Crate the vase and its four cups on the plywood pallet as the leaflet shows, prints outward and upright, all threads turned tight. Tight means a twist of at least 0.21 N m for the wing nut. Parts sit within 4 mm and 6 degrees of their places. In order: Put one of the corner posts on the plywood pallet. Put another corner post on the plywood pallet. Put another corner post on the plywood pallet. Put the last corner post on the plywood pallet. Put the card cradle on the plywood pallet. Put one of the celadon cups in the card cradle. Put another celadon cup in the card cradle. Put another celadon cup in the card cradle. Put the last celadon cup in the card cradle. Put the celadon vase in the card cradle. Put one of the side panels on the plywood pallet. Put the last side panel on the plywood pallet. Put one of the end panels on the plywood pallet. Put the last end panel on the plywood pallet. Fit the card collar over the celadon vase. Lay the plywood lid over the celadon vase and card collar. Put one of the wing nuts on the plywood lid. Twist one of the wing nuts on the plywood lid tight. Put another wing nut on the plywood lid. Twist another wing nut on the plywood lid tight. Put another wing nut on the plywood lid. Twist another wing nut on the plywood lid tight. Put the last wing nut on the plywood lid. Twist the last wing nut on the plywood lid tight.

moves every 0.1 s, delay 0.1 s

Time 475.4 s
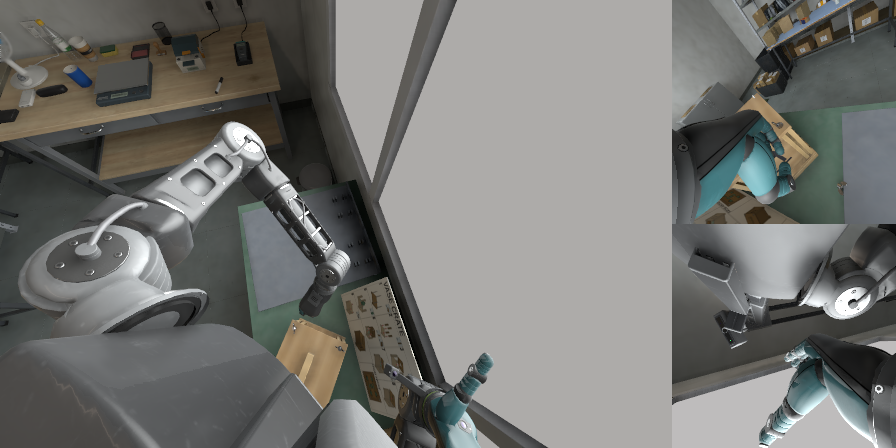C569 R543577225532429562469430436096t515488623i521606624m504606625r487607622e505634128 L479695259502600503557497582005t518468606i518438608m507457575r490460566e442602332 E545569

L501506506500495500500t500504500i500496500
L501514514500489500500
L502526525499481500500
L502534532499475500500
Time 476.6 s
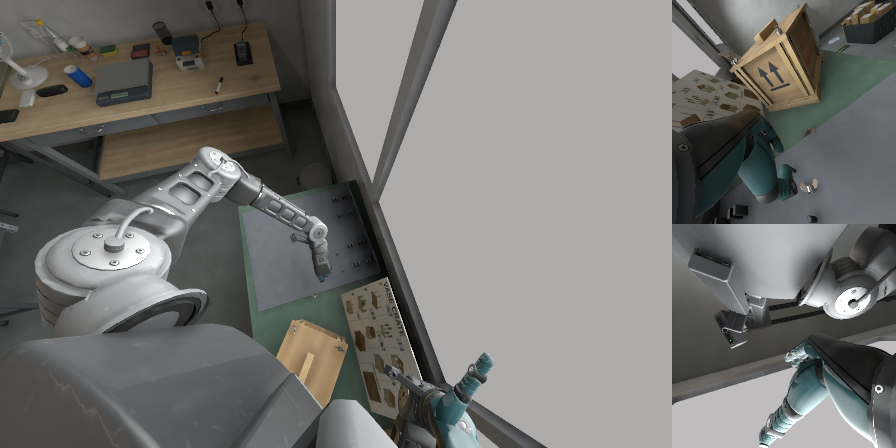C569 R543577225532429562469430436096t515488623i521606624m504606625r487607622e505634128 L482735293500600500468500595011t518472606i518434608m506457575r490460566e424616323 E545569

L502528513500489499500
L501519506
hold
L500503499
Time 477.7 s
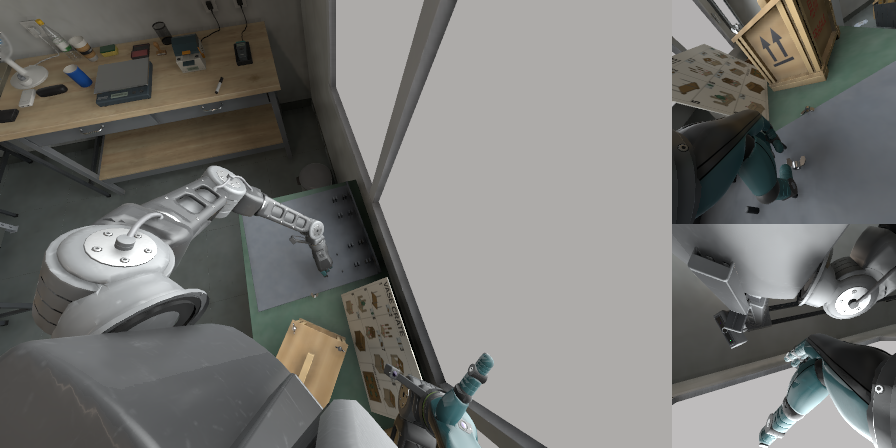C569 R543577225532429562469430436096t515488623i521606624m504606625r487607622e505634128 L482744296501600500459500591011t518472606i518434608m506457575r490460566e425622319 E545569

L498499500500477501500t500502500
L499498500500471500500
L498498500500468500500e477496498
L498498500499467500500
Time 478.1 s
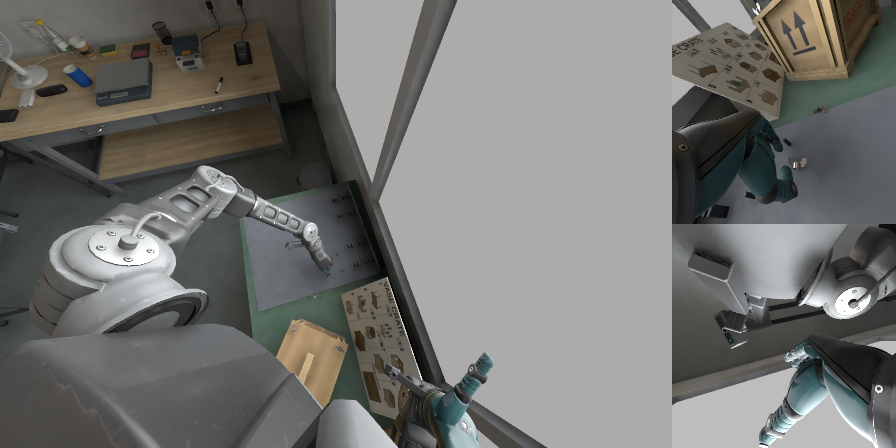C569 R543577225532429562469430436096t515488623i521606624m504606625r487607622e505634128 L482743296500600500430500572014t517474606i517433608m506457575r490460566e416620318 E545569

L499497500500466500500
L498498499500466500500
L498498499500467499500
L499498499500467499500e484503490
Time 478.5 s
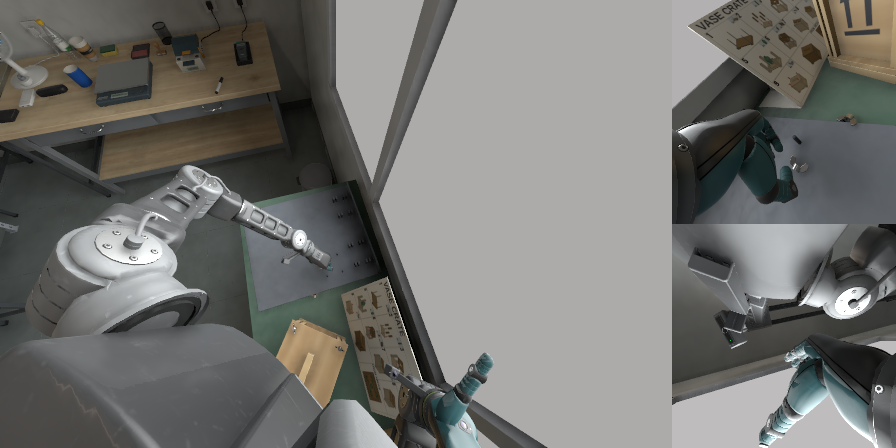C569 R543577225532429562469430436096t515488623i521606624m504606625r487607622e505634128 L481742296500600500407500536014t517474606i517432608m506457575r490460566e411619317 E545569

L499498500500467500500
L499498500500467500500e487507487
L499498500500467500500
L497499498500467500500
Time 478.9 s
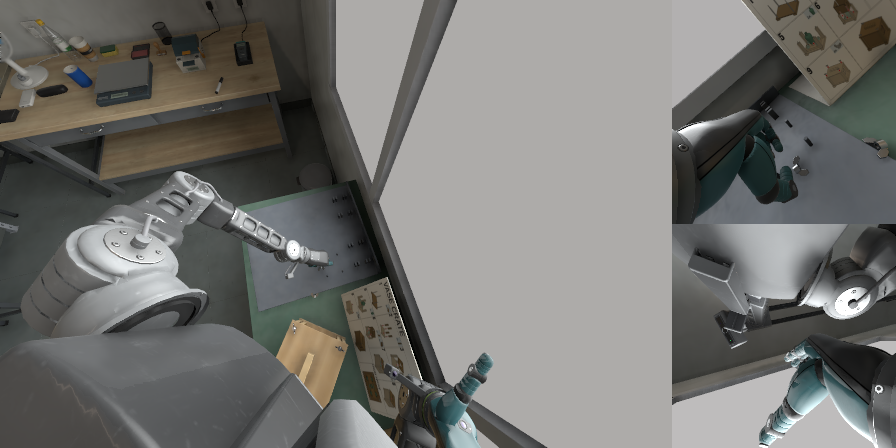C569 R543577225532429562469430436096t515488623i521606624m504606625r487607622e505634128 L481742296500600499401500490014t517474606i517432608m506457575r490460566e406621313 E545569

L499498500501467500500
L499498500501467500500
L499499499500467500500
L499499499500466500500
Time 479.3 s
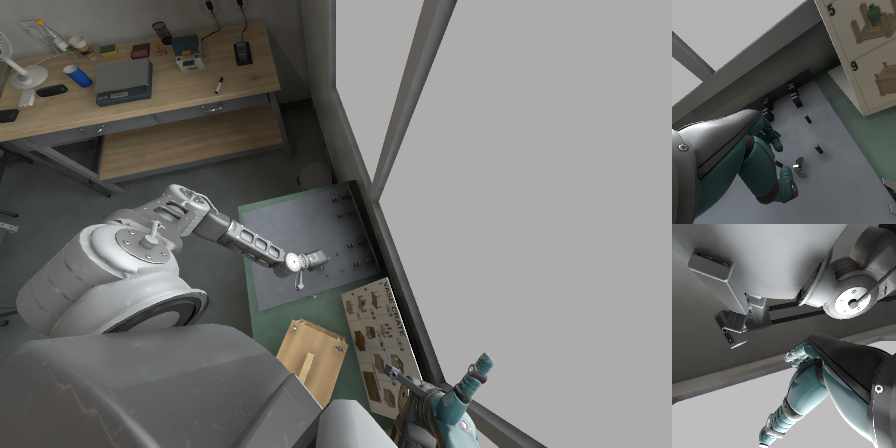C569 R543577225532429562469430436096t515488623i521606624m504606625r487607622e505634128 L480741296501600500420500440014t517474606i517432608m506457575r490460566e402627305 E545569

L499498499500466500500
L499498499500467501500
L499499500500467501500
L500499500500467501500
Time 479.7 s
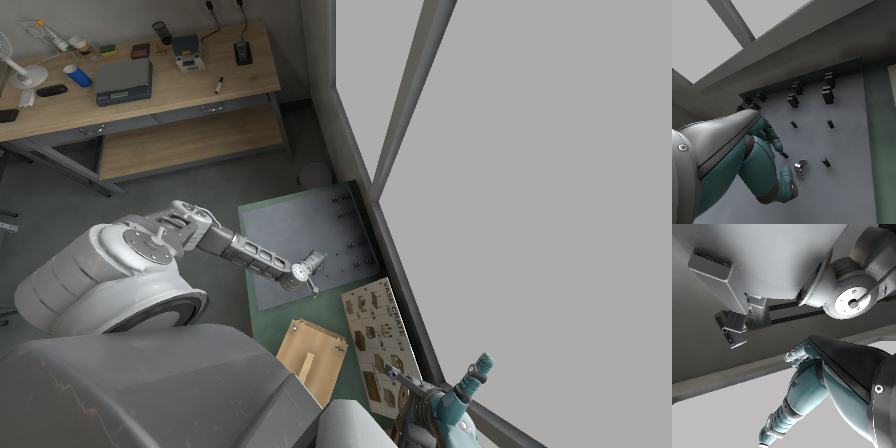C569 R543577225532429562469430436096t515488623i521606624m504606625r487607622e505634128 L480740296500600499457499410014t517474606i517432608m506457575r490460566e404633297 E545569

L500499499501469500500
L500500500501472500500e506515471
L499503500500480501500e504513472
L499504499500488501500
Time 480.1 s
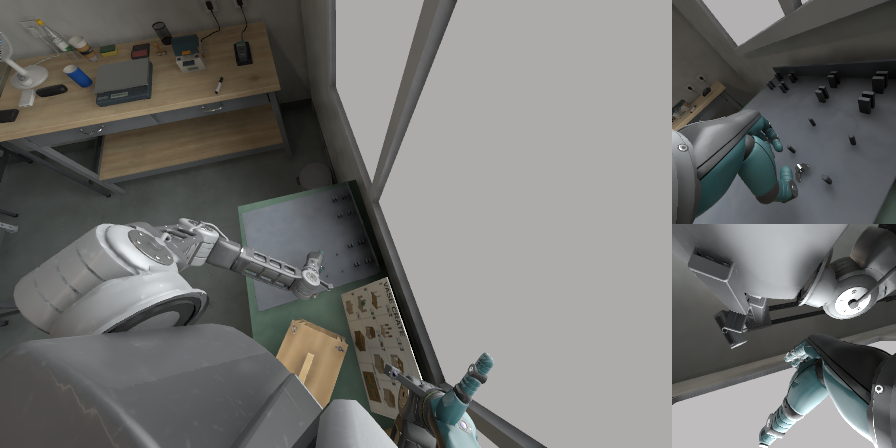C569 R543577225532429562469430436096t515488623i521606624m504606625r487607622e505634128 L480740296501600500498500400014t517474606i517432608m506457575r490460566e407639286 E545569

L500503500501495500500
L500501501
L500500500500500500500
hold
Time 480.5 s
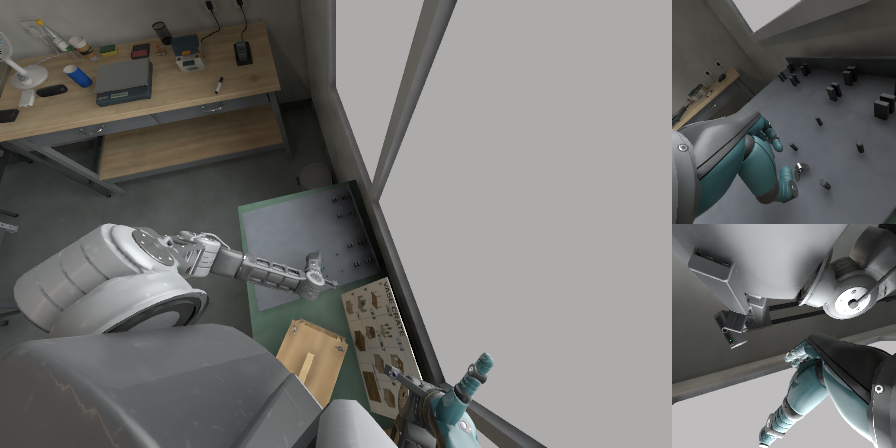C569 R543577225532429562469430436096t515488623i521606624m504606625r487607622e505634128 L479741296500600500505500400014t517474606i517432608m506457575r490460566e407640284 E545569

hold
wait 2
L500500500500506501500t500498500i501502499m500500499e495500496
L501500500500514502500t500495499i501505498m500500498r500500498e491498496
L500501500500523503500t500498499i500502499m500500499r500501500
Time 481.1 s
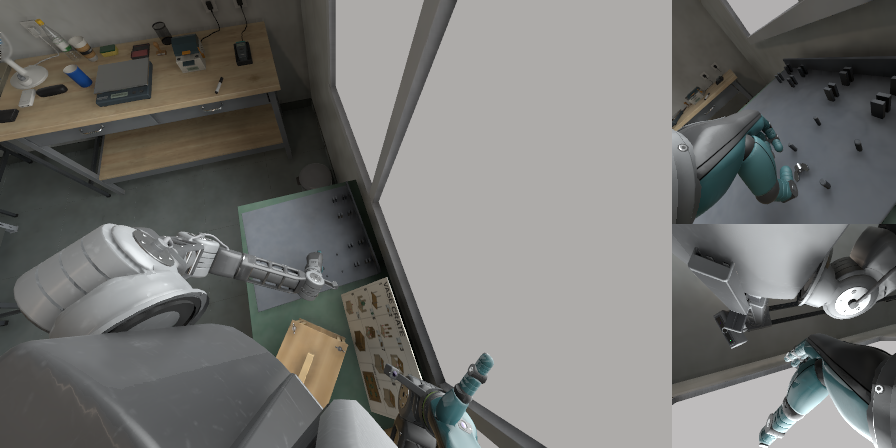C569 R543577225532429562469430436096t515488623i521606624m504606625r487607622e505634128 L479741295499600500496500400011t518472606i518435607m507457574r490459566e406639283 E545569

L502500501501529503500t500501500i500499500m500500501r500500501
L502500501502532503500t500502501i500498501r500500501
L502500499502533504500i500499501
L501500499502533504500
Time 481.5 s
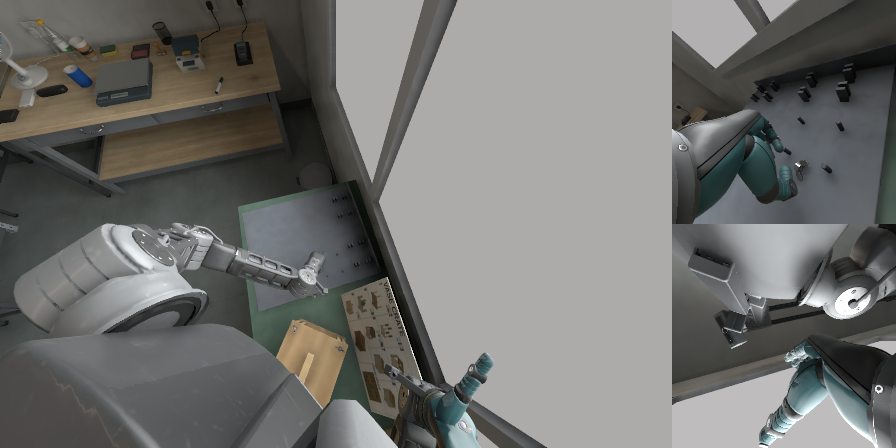C569 R543577225532429562469430436096t515488623i521606624m504606625r487607622e505634128 L480741295494600503454500411012t518472606i518434608m507457575r490460566e403635290 E545569

L501500500502533503500
L501500500502533503500
L501500499503533502500
L502500500503533502500
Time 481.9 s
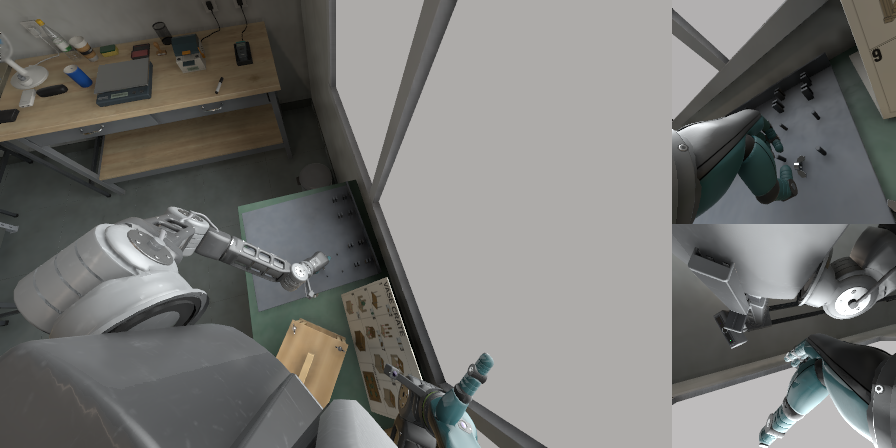C569 R543577225532429562469430436096t515488623i521606624m504606625r487607622e505634128 L481741296493599511418500442012t518472607i518434608m507457575r490460566e401630298 E545569

L500501499503533502500
L501500500504533501500e504487521
L501500499504533500500
L500500500504533500500
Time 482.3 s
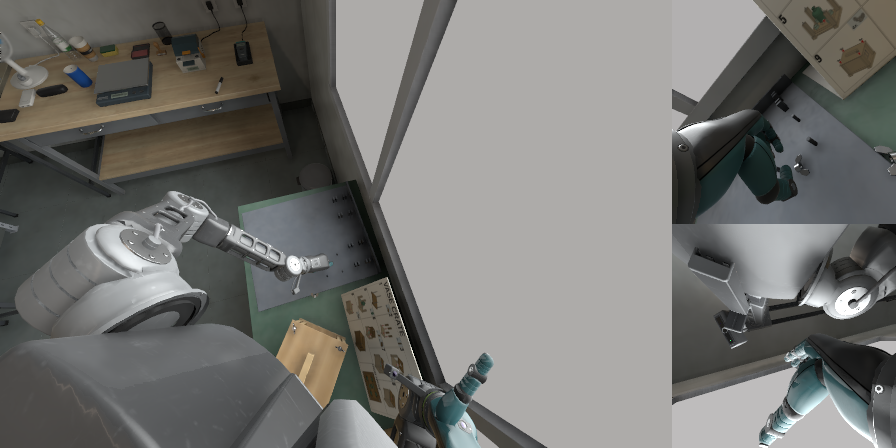C569 R543577225532429562469430436096t515488623i521606624m504606625r487607622e505634128 L481741296498598519401501486012t518472607i518434608m507457575r490460566e402625306 E545569

L500501500504533500500
L500501500504533500500
L501500500504533499500
L501500500504533498500
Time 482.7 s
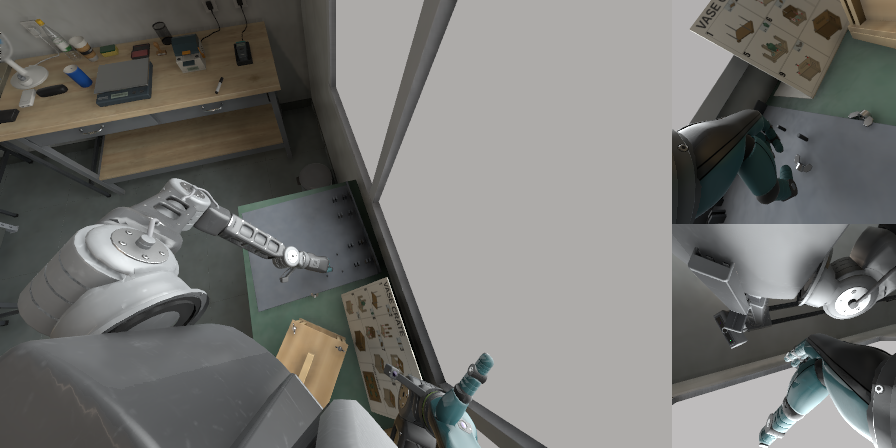C569 R543577225532429562469430436096t515488623i521606624m504606625r487607622e505634128 L482741296509597524406500533012t518472607i518434608m507457575r490460566e404622311 E545569

L500501500503533498500
L499501500503533498500e492508487
L499501500503533498500
L500500501503533497500
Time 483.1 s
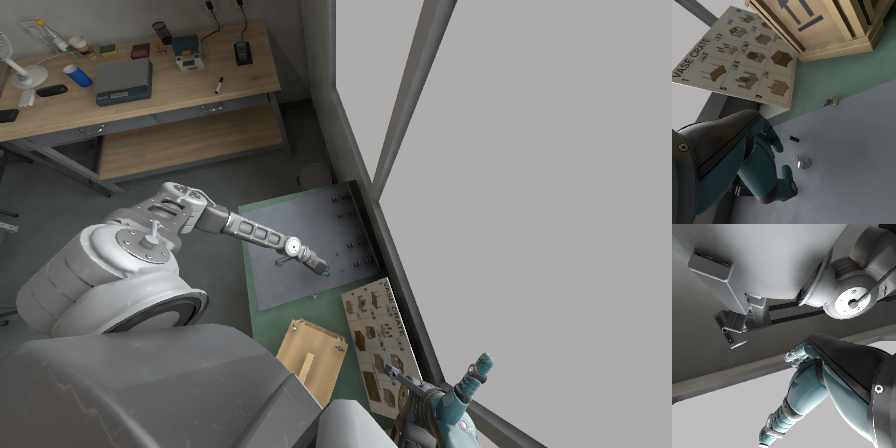C569 R543577225532429562469430436096t515488623i521606624m504606625r487607622e505634128 L482742296523595521432500573012t518472607i518434608m507457575r490460566e402624308 E545569

L501501501502533496500
L500502501501531496500e514505502
L500502501501528497500
L501503502501520498500
